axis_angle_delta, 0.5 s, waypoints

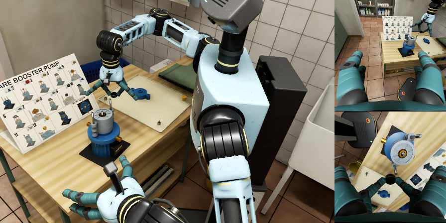R 418 -160 1055, 0 -1 -100, 100 0 0, 112, tips 18 -92 116, 19 93 115, -19 18 131, -19 -17 130. L 339 334 1183, 59 -68 -43, -73 -68 8, 112, tips 19 66 131, 19 -66 131, -19 -66 131, -19 66 131. Base. Camera 220 686 1670, -1 -78 -62, -100 -4 8

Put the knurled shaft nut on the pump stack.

right position: 2.4 3.9 -0.4; rotation: 0.00 0.01 1.00 46.5; thumb: 0.0 0.0 0.0; index: 0.0 0.0 0.0; middle: 0.0 -1.6 -0.6; ring: 0.0 1.4 -0.6
left position: 0.0 0.0 0.0; rotation: 0.01 -0.84 -0.54 0.1
base: 0.0 0.0 0.0
